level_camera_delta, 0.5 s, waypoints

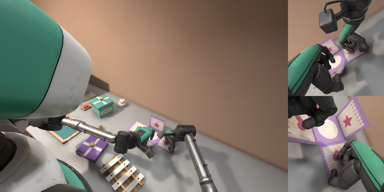R 167 629 475, 1 99 -13, -18 13 98, 16, tips 17 25 106, 17 68 106, 6 44 74, -10 41 66, -21 39 60. L 56 565 443, 23 95 21, -51 30 -81, 18, tips 16 -23 107, 17 -69 108, 6 -43 74, -10 -40 66, -21 -39 60. Base. Camera 628, 3 54 84, 100 -6 0

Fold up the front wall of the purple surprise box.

R500512498496500500508t500500501i497515507m500500501r500500500l501500500 L547471575526505471497t501497499i500499500m500499500r500500500l500500500 B500500500
